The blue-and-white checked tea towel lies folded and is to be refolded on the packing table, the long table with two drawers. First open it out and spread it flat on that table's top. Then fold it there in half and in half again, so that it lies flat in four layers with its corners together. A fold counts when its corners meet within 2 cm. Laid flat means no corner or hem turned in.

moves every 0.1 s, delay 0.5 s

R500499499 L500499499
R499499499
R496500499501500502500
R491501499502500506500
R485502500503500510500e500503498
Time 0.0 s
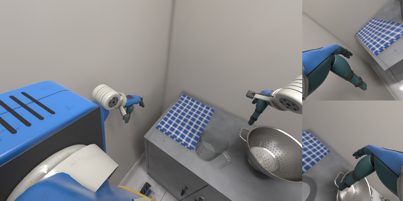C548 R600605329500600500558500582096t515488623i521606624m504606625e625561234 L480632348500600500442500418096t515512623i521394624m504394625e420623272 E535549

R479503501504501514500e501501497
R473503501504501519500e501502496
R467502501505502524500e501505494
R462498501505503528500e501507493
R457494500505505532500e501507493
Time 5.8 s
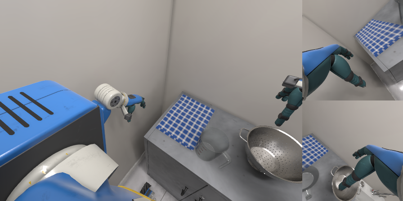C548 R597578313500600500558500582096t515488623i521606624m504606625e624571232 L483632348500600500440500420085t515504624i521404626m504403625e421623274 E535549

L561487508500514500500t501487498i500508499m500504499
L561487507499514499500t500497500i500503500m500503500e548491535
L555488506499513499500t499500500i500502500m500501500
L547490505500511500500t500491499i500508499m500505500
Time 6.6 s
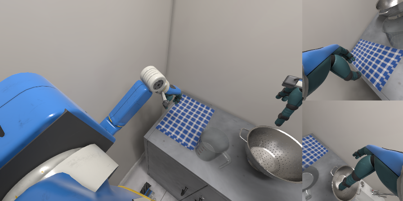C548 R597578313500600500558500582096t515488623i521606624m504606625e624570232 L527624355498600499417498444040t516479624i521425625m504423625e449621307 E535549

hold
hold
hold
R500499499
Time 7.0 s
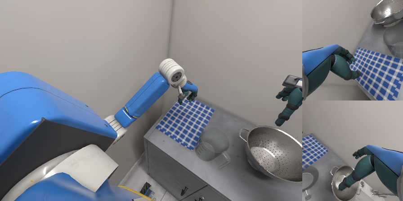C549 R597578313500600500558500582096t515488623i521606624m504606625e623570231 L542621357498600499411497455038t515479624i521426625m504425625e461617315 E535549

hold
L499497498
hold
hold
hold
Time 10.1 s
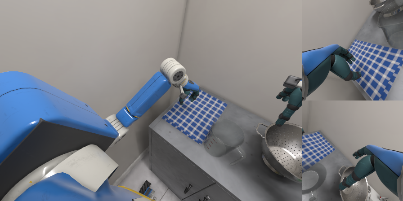C549 R598578312500600500558500582096t515488623i521606624m504606625e624570228 L543620356498600499411498455042t515481624i521425625m504424625e464617315 E535549

B488469556
B490476543
B493484529
B497493514
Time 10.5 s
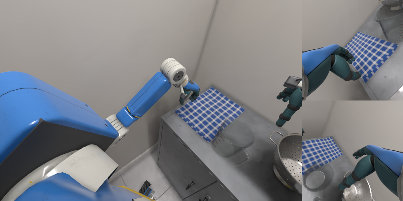C548 R597578312500600500558500582096t515488623i521606624m504606625e623570230 L543620357498600499411498455042t515481624i521425625m504424625e463617318 E535549

hold
hold
hold
hold
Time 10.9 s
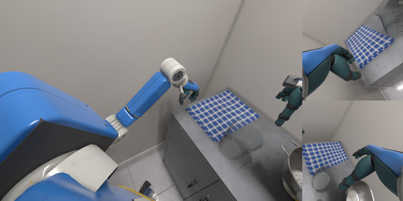C548 R597578313500600500558500582096t515488623i521606624m504606625e623570232 L543620357498600499411498455042t515481624i521425625m504424625e461617317 E535549

hold
hold
hold
hold
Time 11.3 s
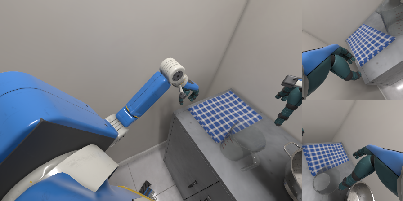C549 R597578313500600500558500582096t515488623i521606624m504606625e623570232 L542620357498600499411498455042t515481624i521425625m504424625e461617315 E535549

hold
hold
L503501501
L508503503
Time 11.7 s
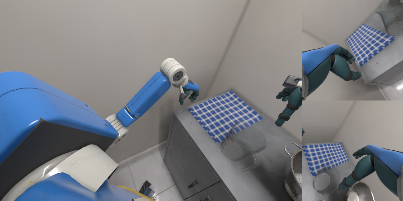C548 R597578313500600500558500582096t515488623i521606624m504606625e624570232 L543620357498600499411498455042t515481624i521425625m504424625e462617315 E535549

L517507506
L524511509
L531515512500501500500
L534516514
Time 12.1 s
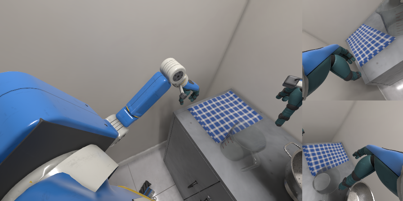C548 R597578313500600500558500582096t515488623i521606624m504606625e624570231 L543620357498600499411498455042t515481624i521425625m504424625e462617315 E535549

L532516513
L528513511
L520509508
L513505505
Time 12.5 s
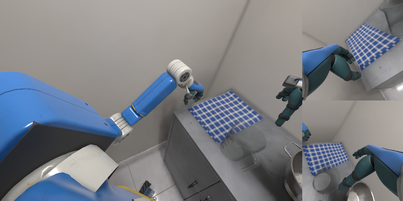C548 R597578313500600500558500582096t515488623i521606624m504606625e624570231 L551624360498600499411498455042t515481624i521425625m504424625e466616316 E535549

L505502502
hold
hold
L498505499
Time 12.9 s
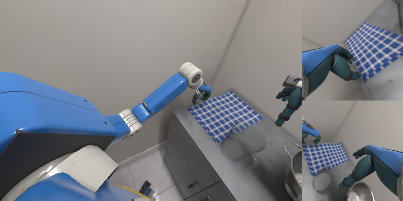C549 R597578313500600500558500582096t515488623i521606624m504606625e623570231 L563631366498600498410497456042t515481624i521425625m504424625e475612318 E535549

L498511500
L497520500
L497524501
L497524501
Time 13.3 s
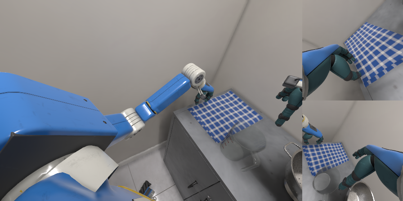C548 R597578312500600500558500582096t515488623i521606624m504606625e623570231 L566632367498600499410498456042t515481624i521425625m504424625e478611318 E535549

L497520501
L498515500
L499511499
L499508499
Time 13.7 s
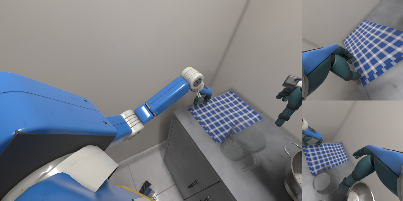C548 R597578313500600500558500582096t515488623i521606624m504606625e623570231 L565638367498600499410498456042t515481624i521425625m504424625e477612317 E535549

L499505499
hold
L499505499
hold
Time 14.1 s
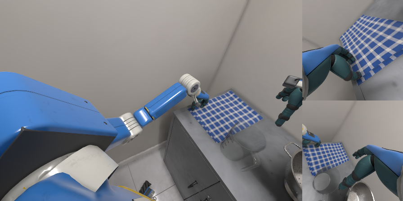C548 R597578312500600500558500582096t515488623i521606624m504606625e624570231 L565646367498600499410498456042t515481624i521425625m504424625e475614315 E535549

Li500499500m500499501
hold
Lt500495500i500504500m500504501
hold
Li500504500
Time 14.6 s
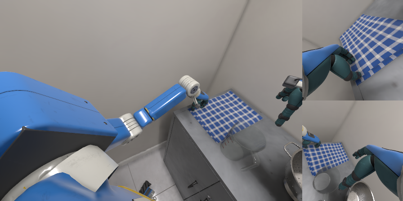C548 R597578313500600500558500582096t515488623i521606624m504606625e624570232 L565647368499600500410499456042t515482624i521425625m504425625e476615315 E535549

Lt500496500i500505500m500504500
Lt500496500m500504500
Lt500496500i500505500m500504500
Lt500495500i500505500m500504501
Li500505500m500504501
Lt500494500i500505500m500504500
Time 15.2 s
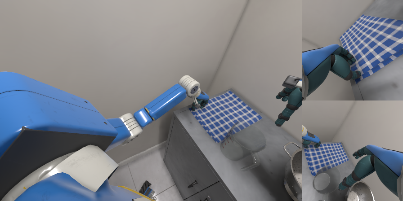C548 R597578313500600500558500582096t515488623i521606624m504606625e624570232 L565647368499600500410499456035t515479624i521429625m504429625e476615315 E535549

Lt500494500i500506500m500502500
L497505499t501494500i500506500m500499500
Lt501498499i500507499m500499500
Lt501497499i500504499m500501500
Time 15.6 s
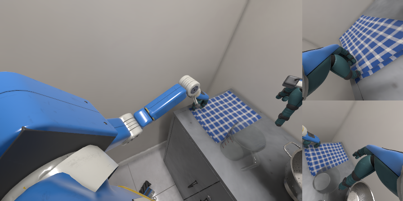C548 R597578313500600500558500582096t515488623i521606624m504606625e624570232 L565647368499600500410499456029t515477625i521433626m504432625e476615315 E535549

Lt501490498i500507498m500503500
Lt502483496i500511496m500505499
Lt502479494i499514495m500506498
hold
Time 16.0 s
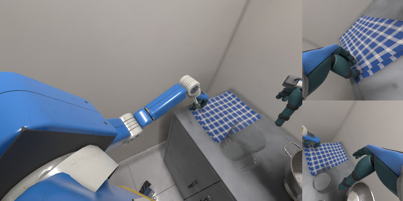C548 R597578313500600500558500582096t515488623i521606624m504606625e624570232 L565647368499600500410499456024t515474625i521437626m504433625e476615315 E535549

Lm500504499
hold
hold
Lt501490497i500507498m500503500
hold
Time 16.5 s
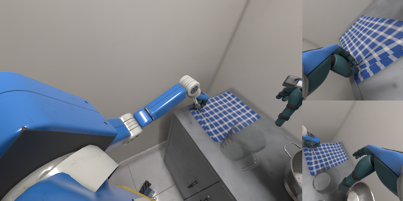C548 R597578313500600500558500582096t515488623i521606624m504606625e624570232 L565647368499600499410499456005t516462622i521447623m504437624e475615315 E535549

Li500508498m500503500
L498501499t501489496m500503499
L499498499t501488496i499509497m500503500
L501493499m500502500
L504485498
L506478498t502487495i500510496m500502499
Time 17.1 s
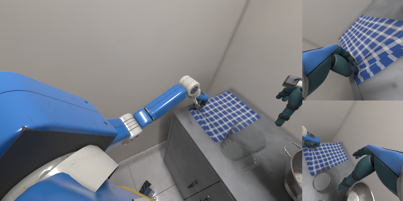C548 R597578313500600500558500582096t515488623i521606624m504606625e624570232 L565648368499600499410499456002t516461622i521447624m504440623e475615315 E535549

L506476498i500511496
L505479498m500502500
L504484498
L503489499
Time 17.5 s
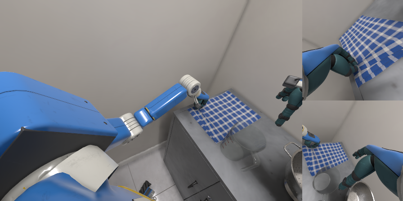C548 R597578313500600500558500582096t515488623i521606624m504606625e624570231 L565646367498600499410498456001t515460622i520446624m504443623e476614315 E535549

Li499511496m500502499
L499498499t501486495
hold
hold
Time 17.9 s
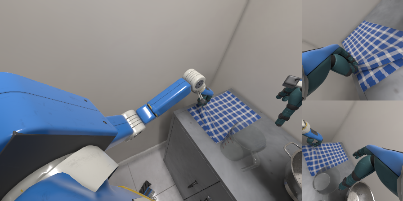C548 R597578313500600500558500582096t515488623i521606624m504606625e624570231 L568638367498600499410498456000t516460623i521447625m504444623e478612317 E535549

Li499512495m500502500
hold
L501498499
L505496498t502485495
L512492497m501502499
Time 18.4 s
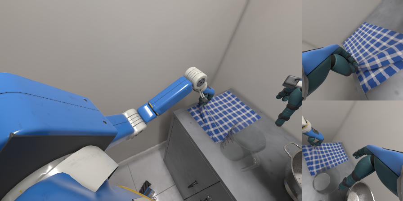C548 R597578312500600500558500582096t515488623i521606624m504606625e624570231 L569636367498600499410498456000t515460623i521447625m504445624e479611318 E535549

L521488496e514486511
L531484495i499513495m500503499e519478516
L537483494t501485494e523472518
L541486493e528469515
L543492493e530467513
L543500494i497513495e533469506
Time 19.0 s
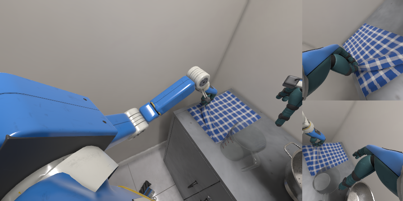C548 R597578312500600500558500582096t515488623i521606624m504606625e624570231 L572635366498600499410498456000t516460623i521447625m504445624e481610318 E535549

L542508496e538472496
L540514497t502485494
L537515497i499514494m501502499
L530513497
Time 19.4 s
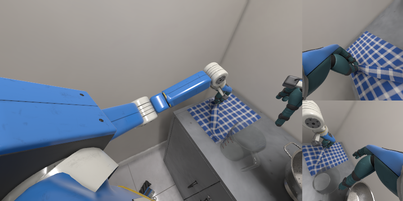C549 R597578312500600500558500582096t515488623i521606624m504606625e623570231 L588630364498600499410497456000t515460623i523447626m504446623e490600324 E535549

L521509497
L511505497
L503501498
hold
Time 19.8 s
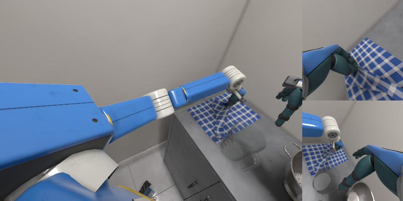C549 R597579312500600500558500582096t515488623i521606624m504606625e623570231 L605634362498600498410497456000t514460623i520447626m504446623e505588324 E535549

L497499500
L497499500
hold
hold
